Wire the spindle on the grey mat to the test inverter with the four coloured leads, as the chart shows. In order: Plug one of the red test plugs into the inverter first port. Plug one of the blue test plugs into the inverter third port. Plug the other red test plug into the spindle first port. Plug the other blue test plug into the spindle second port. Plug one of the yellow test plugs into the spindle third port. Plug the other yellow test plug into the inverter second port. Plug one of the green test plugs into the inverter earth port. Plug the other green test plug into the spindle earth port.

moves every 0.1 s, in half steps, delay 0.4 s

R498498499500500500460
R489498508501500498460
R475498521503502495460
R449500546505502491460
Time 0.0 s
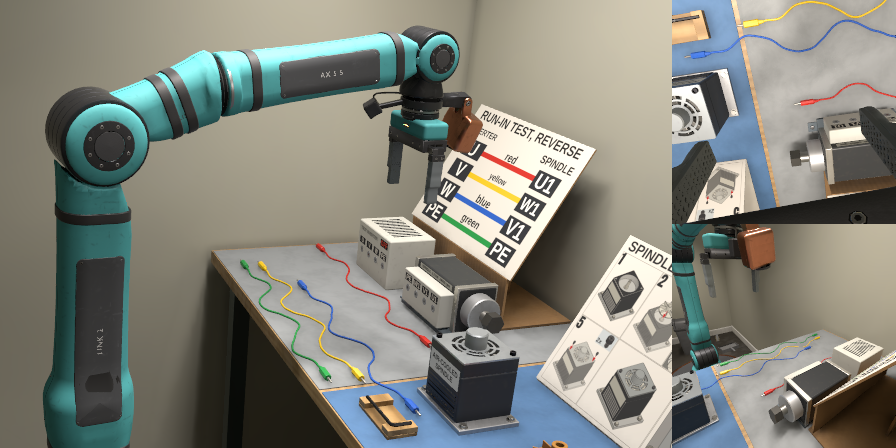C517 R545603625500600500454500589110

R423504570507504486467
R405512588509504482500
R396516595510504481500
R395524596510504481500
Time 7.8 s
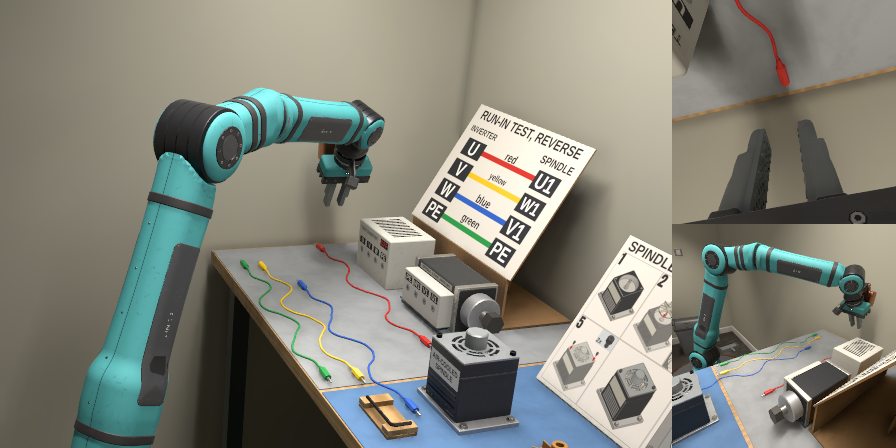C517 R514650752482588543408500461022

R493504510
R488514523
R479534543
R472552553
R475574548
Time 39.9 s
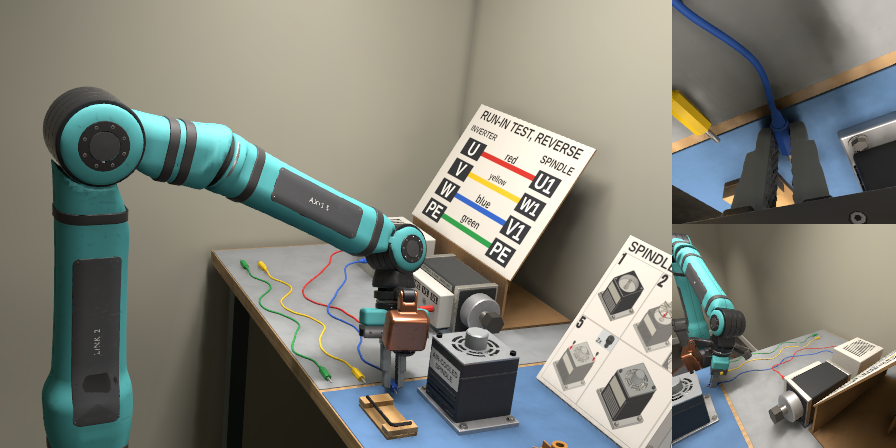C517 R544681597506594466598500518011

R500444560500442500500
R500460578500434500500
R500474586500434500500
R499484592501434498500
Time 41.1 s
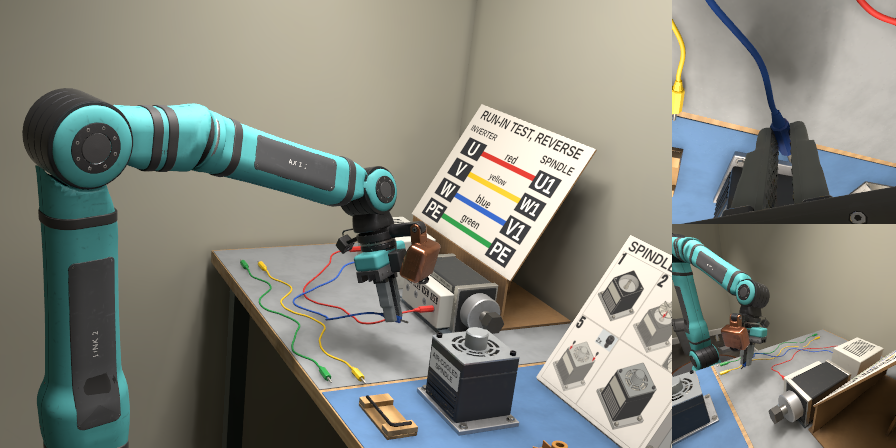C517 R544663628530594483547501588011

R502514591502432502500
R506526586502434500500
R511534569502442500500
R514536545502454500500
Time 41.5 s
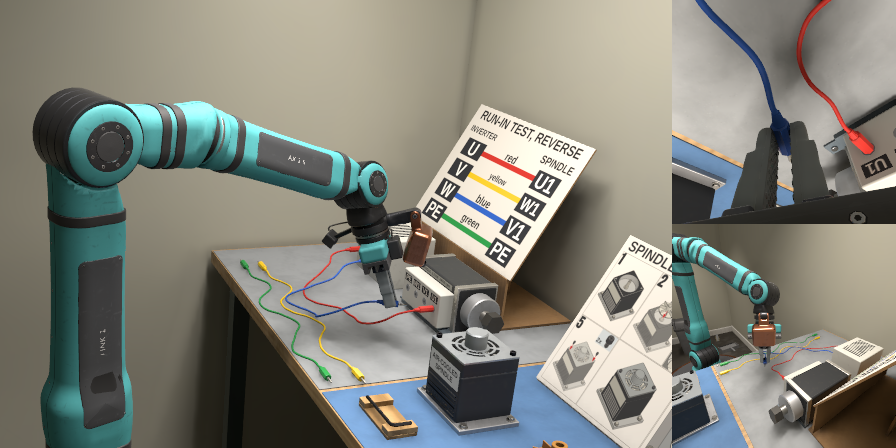C517 R544663647534594498503501600011

R518526526502470501500
R523514514502484501500
R522504509
hold
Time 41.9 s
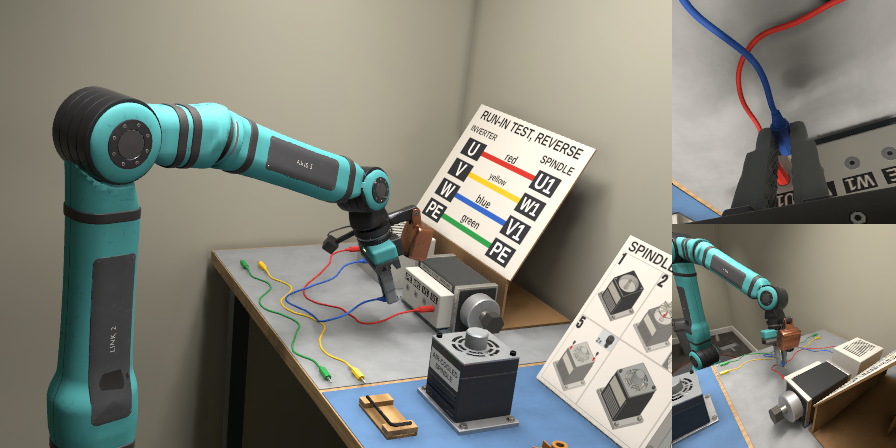C517 R545668659533594509470501596011

hold
hold
R517498507
R534498512
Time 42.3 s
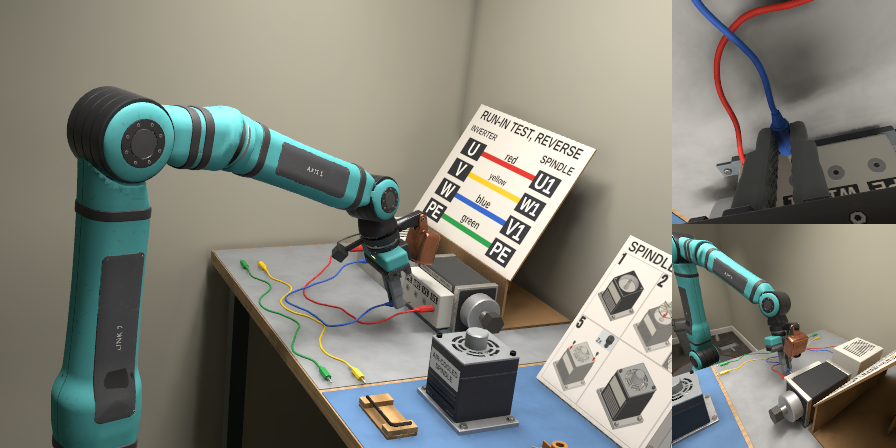C517 R549671662531594513461500592011

R538500514
R530498511
R519496506
R517496505
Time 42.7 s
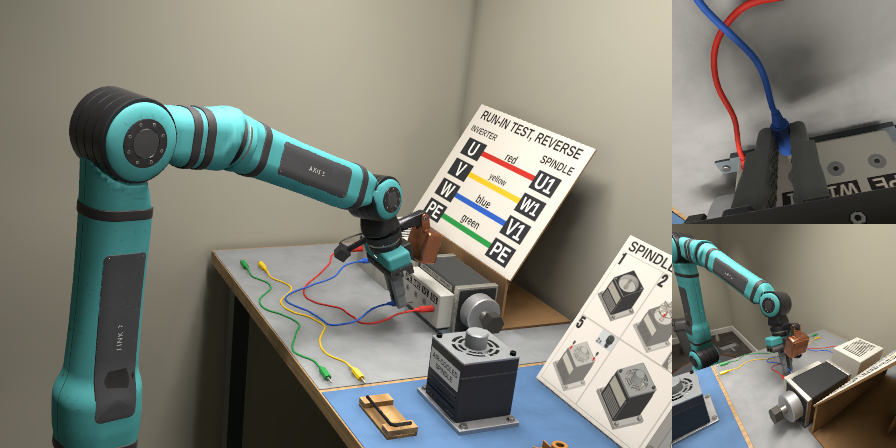C517 R552671663531594513461500592011

R518498508
R520498509
R524498510
R524498510
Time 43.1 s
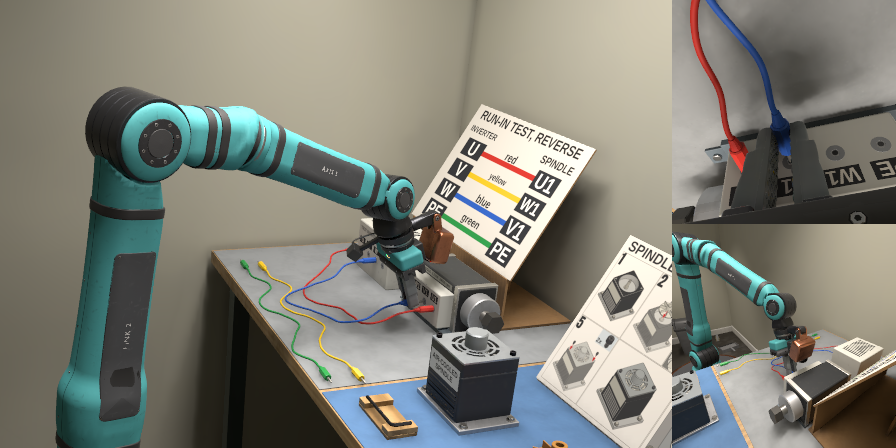C517 R556671665531594513461500592011

R524498510
hold
hold
R517498507
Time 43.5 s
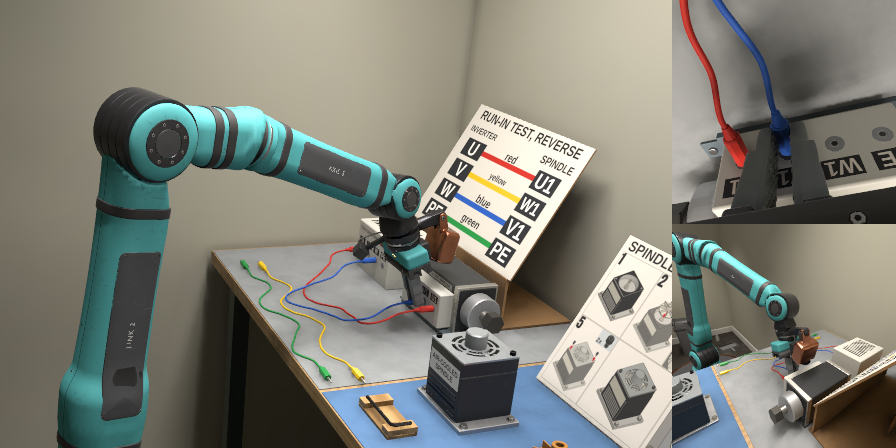C517 R559671666530595512461500592011

R518498508
hold
hold
R507498503
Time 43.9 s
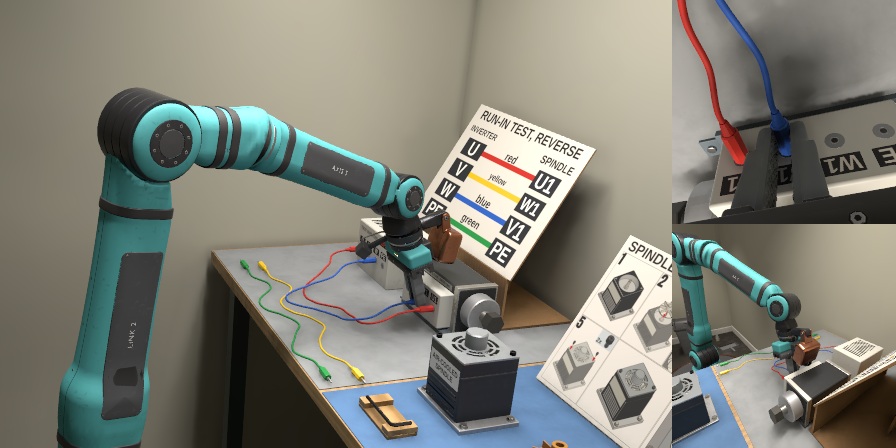C517 R559671666529595512461501592011

R498498499
R496498498
hold
hold
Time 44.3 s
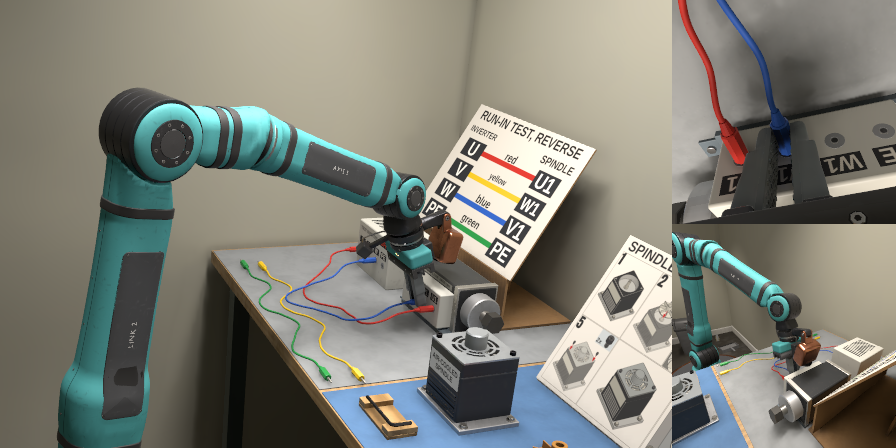C517 R559671666528595511461500592011

R498496499501500498511
hold
hold
hold
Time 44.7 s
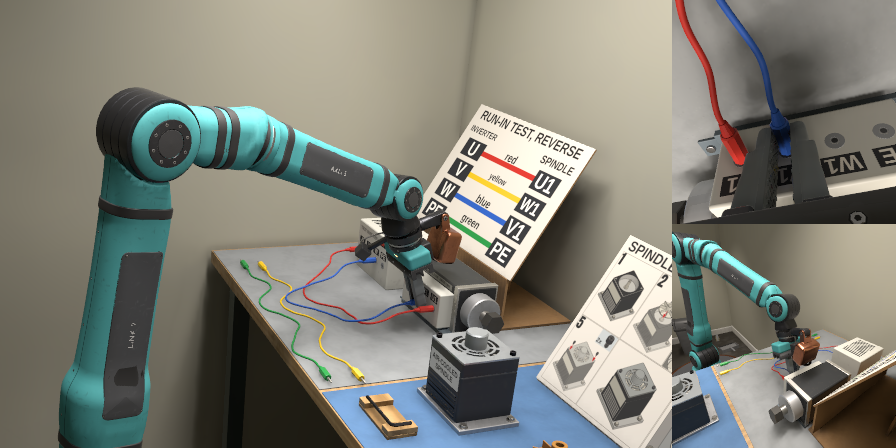C517 R559671666530594513461500592011

R497496497
R495488496
R491474492
R481454483
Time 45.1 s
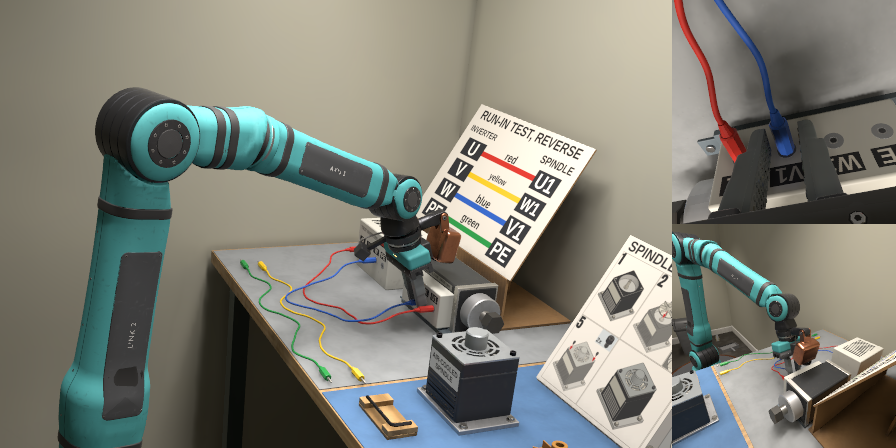C517 R559671666531594513461500592022

R473442471501502498500
R466448453501510498500
R465464435500520500500
R464480423500536500500
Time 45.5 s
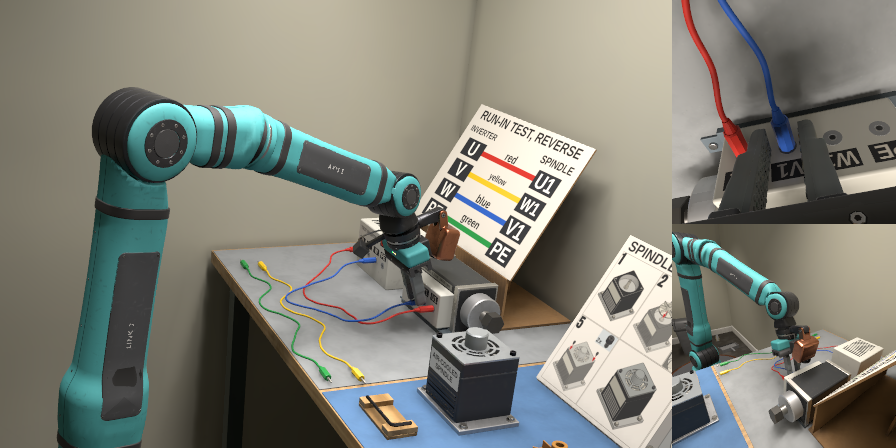C517 R558667665531594513461500592022

R465490417500552500500
R466496414500562500500
R466498413500566500500
R466498413500566500500
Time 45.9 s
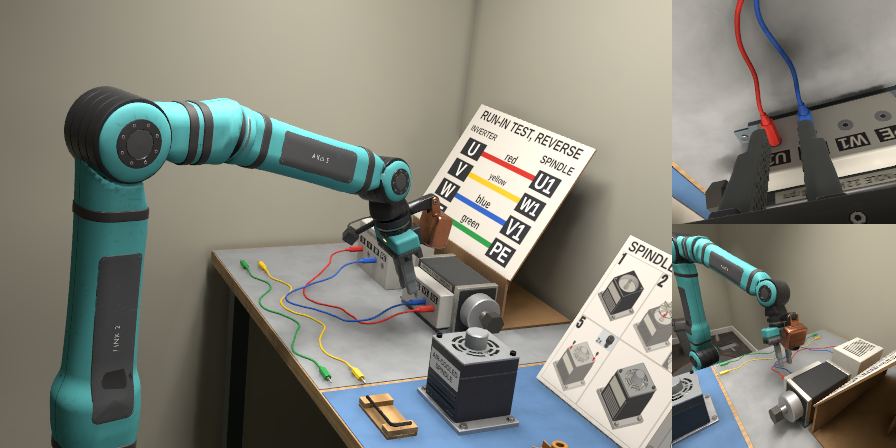C517 R553661657532594511468500595022

R463498413498566500500
R463498415498566500500
R464498413498568500500
R462498413498568501500
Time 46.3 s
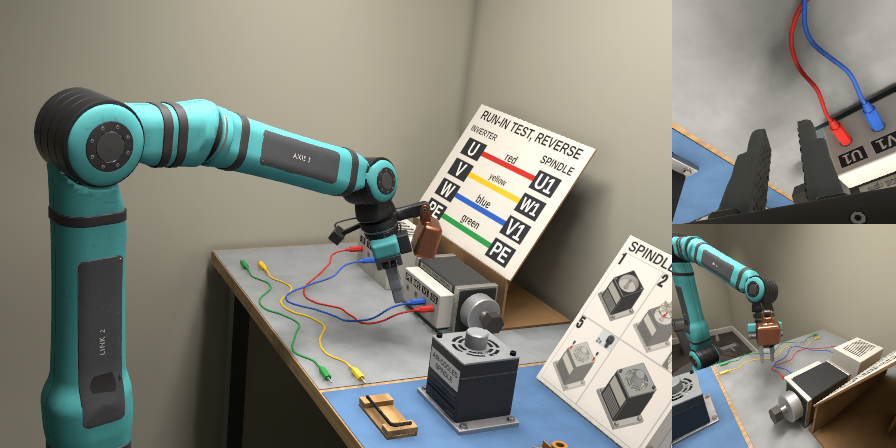C517 R546660641534594498509499600022

R461500414498566501500
R461502414498566501500
R461504416500566500500
R463510417500566500500
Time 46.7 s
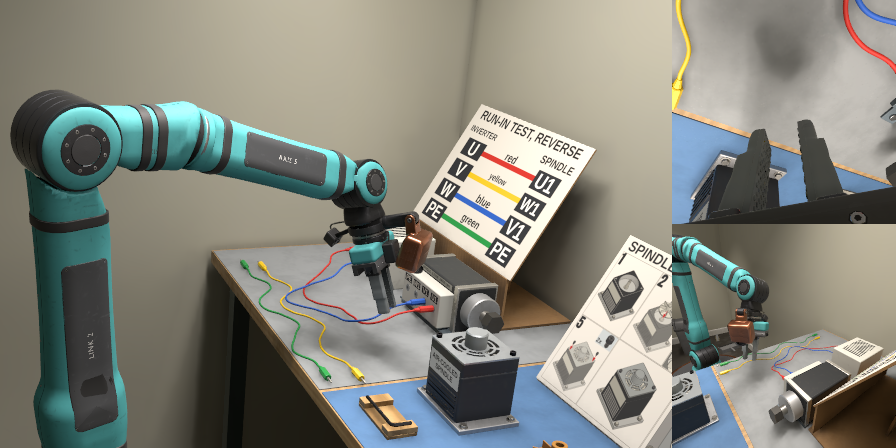C517 R541660628531594486542499591022

R463520424499564501500
R473526442497554500500
R481526463497540501500
R491518484
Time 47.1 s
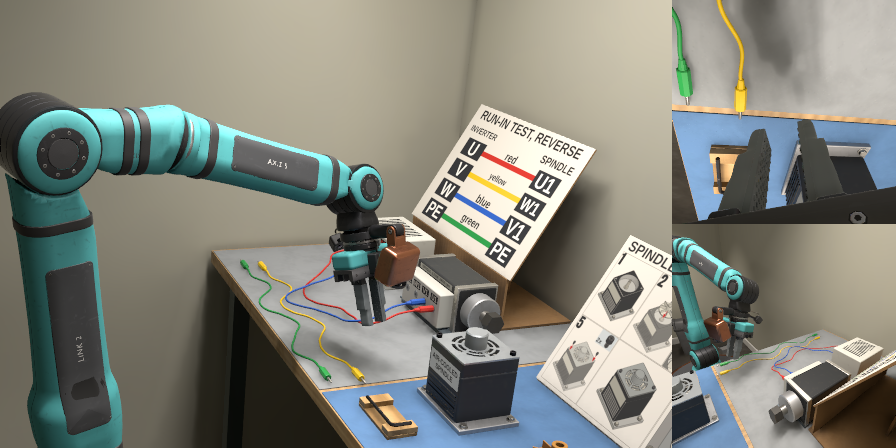C517 R533661612522594474578499563022

R495508493500510500500
hold
hold
hold
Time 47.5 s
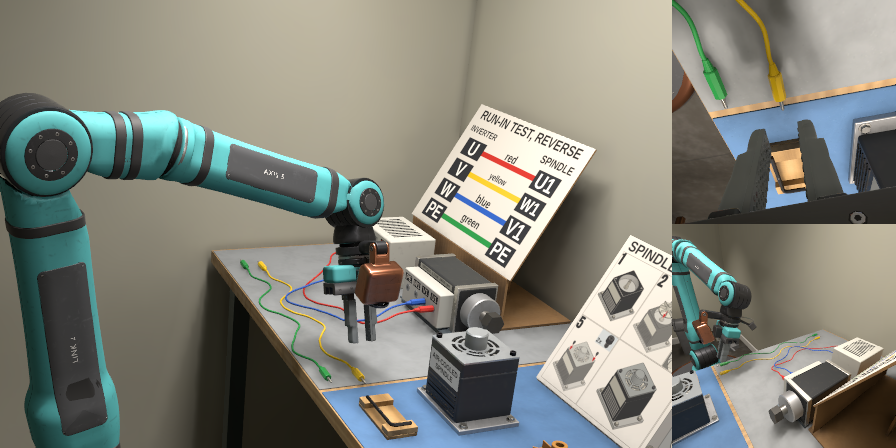C517 R530665604514594469591500541022

R499528502
R501556503
R501572503
R499564502
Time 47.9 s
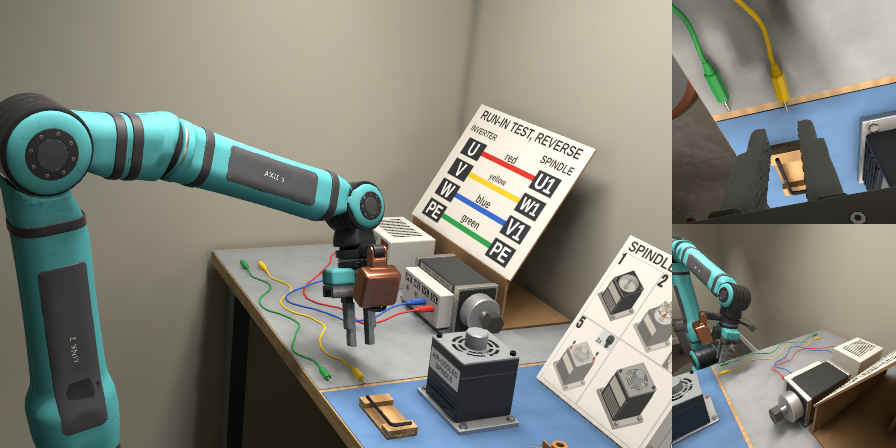C517 R529666604514594469592500539022

R498548499
R498532499500498500500
R498518499
hold
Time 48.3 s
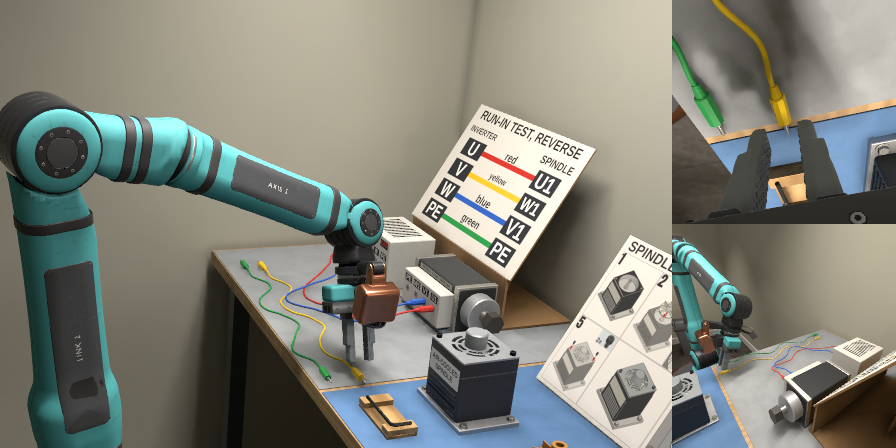C517 R530677604513594468592500539022

hold
hold
R498498499500500500478
hold
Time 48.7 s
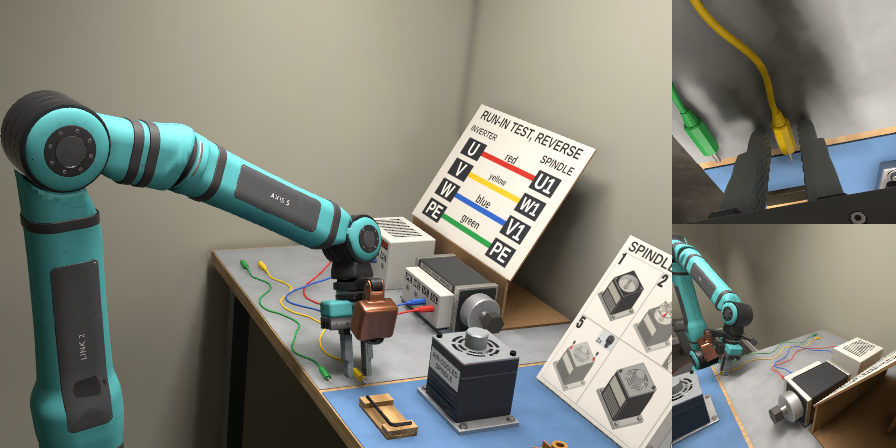C517 R530681604514594468592500540022

hold
hold
R498496499
R498484499
R500466500
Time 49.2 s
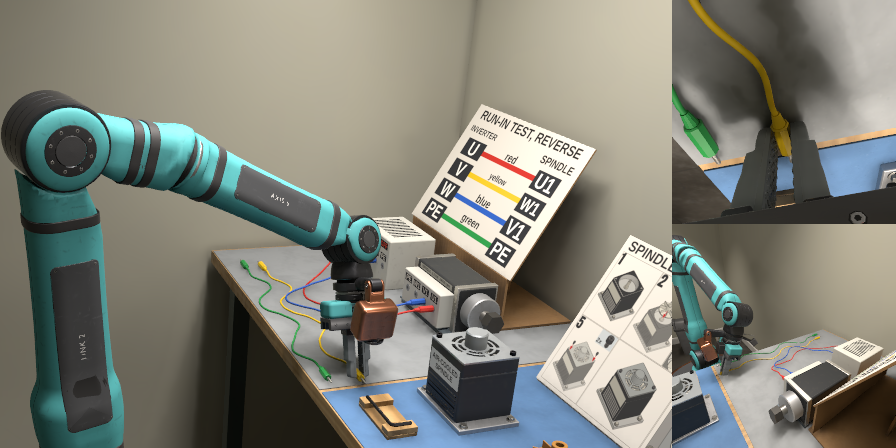C517 R530681604514594468592500540011

R502440505500492500500
R504422517500480500500
R508422541500462500500
R512436566500448500500
R515458587500438500500
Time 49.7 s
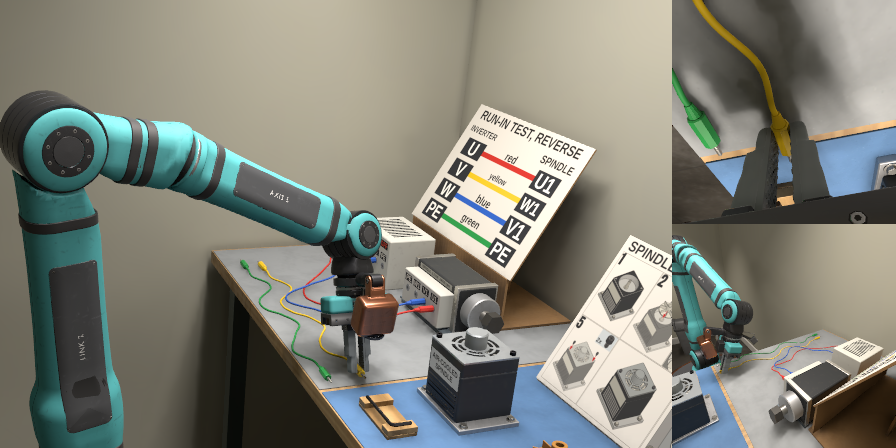C517 R530678604514594468592500540011

R517476599500436500500
R517486604503434500500
R517492606503434500500
R515492606503434500500
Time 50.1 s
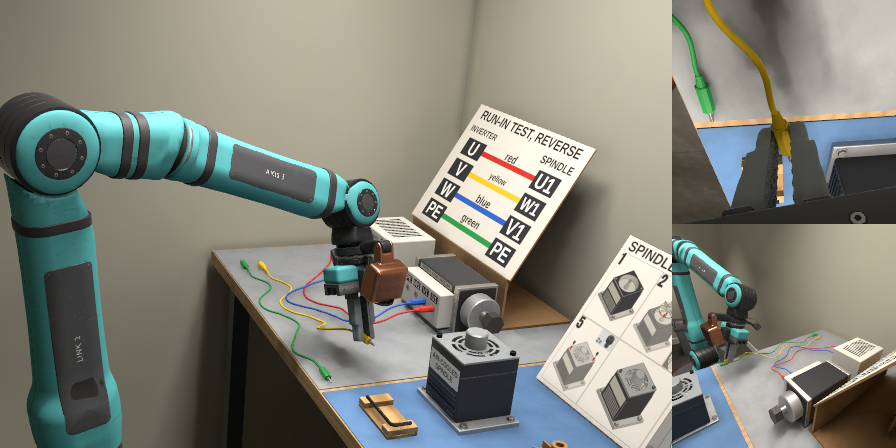C517 R531666612520594472580501560011

R515496605502434499500
R515498607502434499500
R516498606502434499500
R515502606502434499500
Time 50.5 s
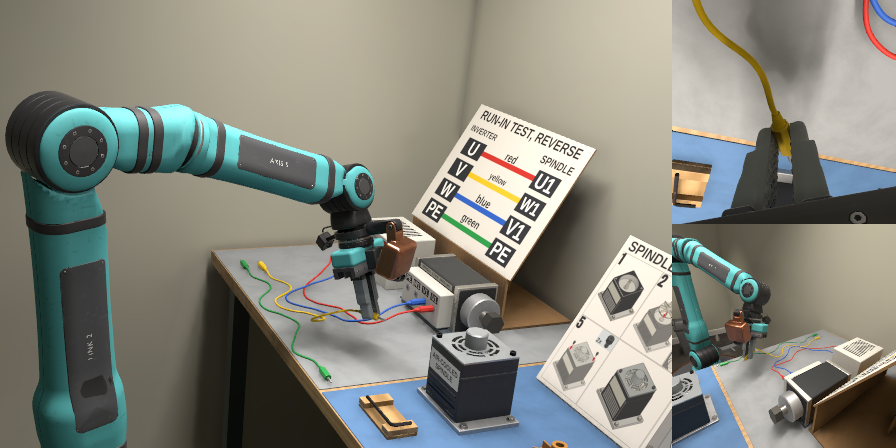C517 R535663630529594482550501586011

R516504605502434500500
R520518599502434500500
R524530591502436500500
R524538566502446500500
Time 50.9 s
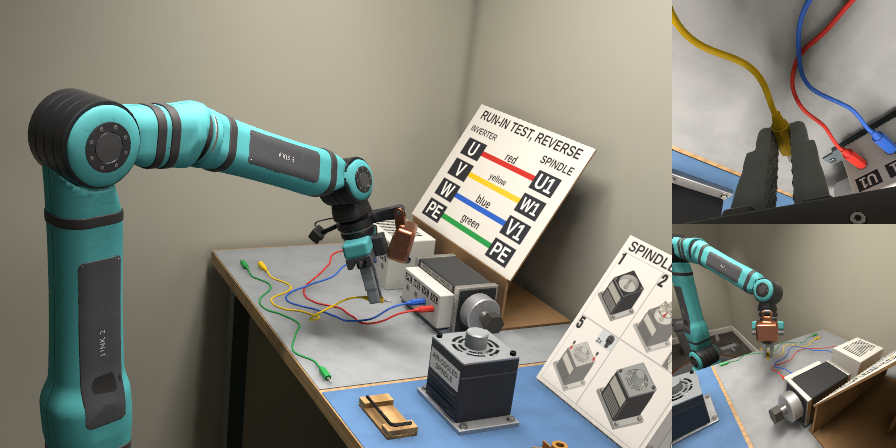C517 R538663651534594496508501600011

R522534540502460500500
R523522520502478501500
R524510511
R519502506
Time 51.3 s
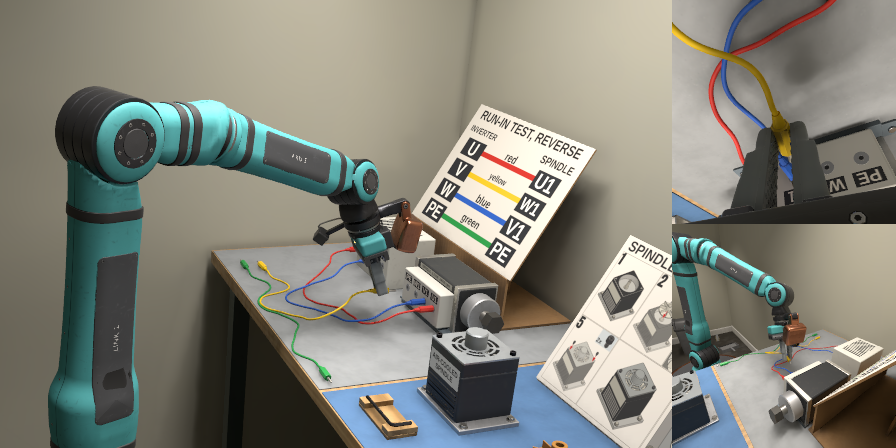C517 R541667666533594508474501597011

hold
R503496499501500498500
hold
R498498499
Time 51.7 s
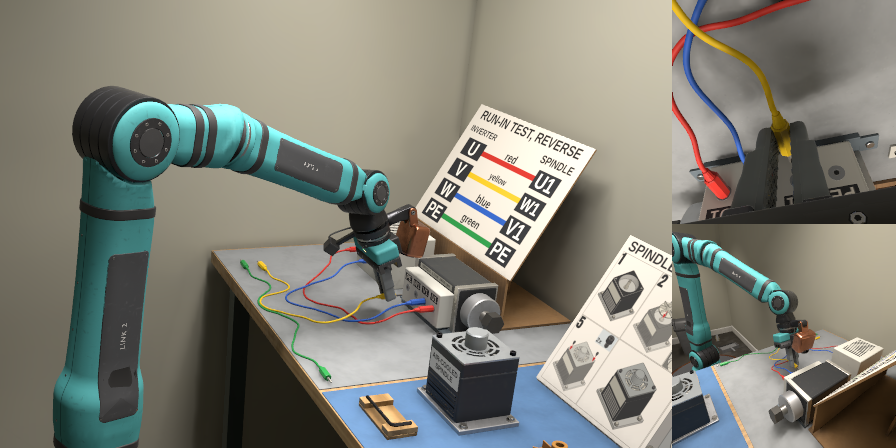C517 R545671670531594513461500592011

R500498500
R513498505
R526496511
R532498512
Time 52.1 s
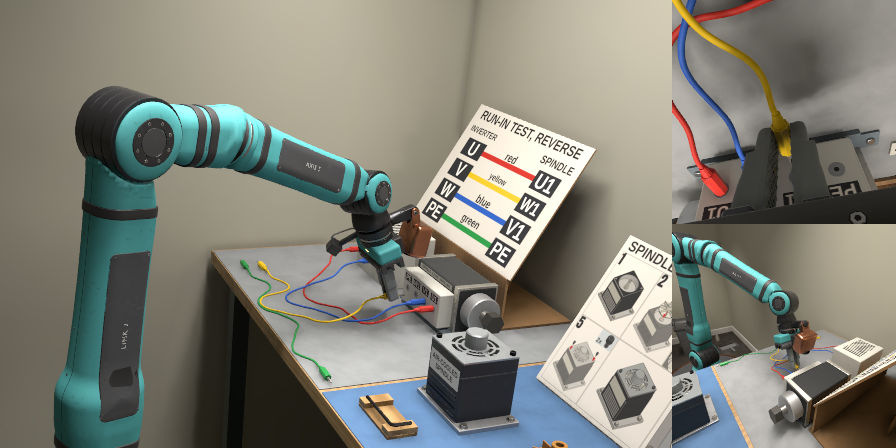C517 R546671671532594513461500592011

R527498509
R521498507502500501500
R517496505
R517496505
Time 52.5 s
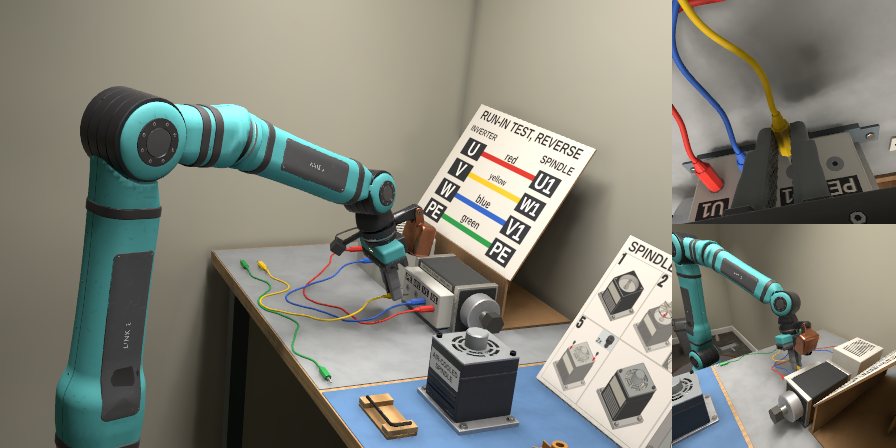C517 R549671672532594513461500592011

R520496509
R524498510
R526498511
R520498509
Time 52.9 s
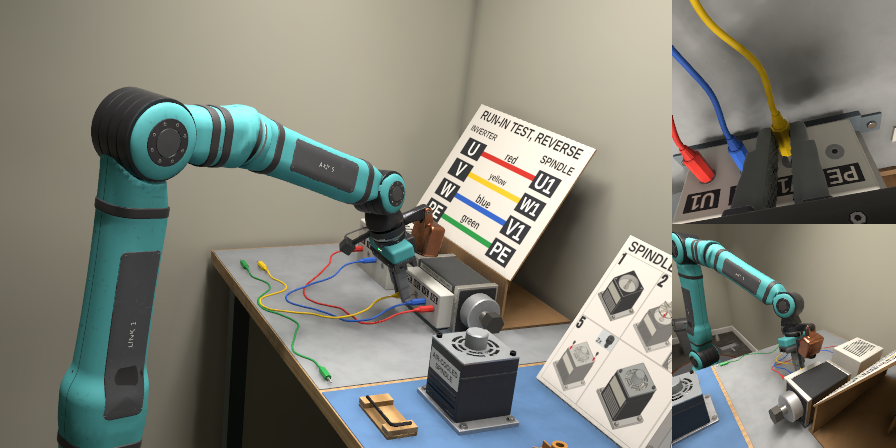C517 R553671673531594514461500592011

hold
hold
hold
R504498502
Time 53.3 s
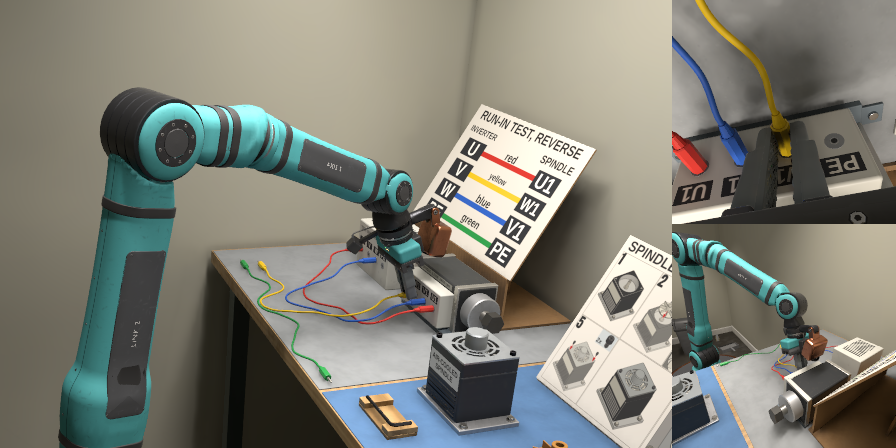C517 R556671675530594513461500592011

R496498498
hold
R496498498
hold
hold
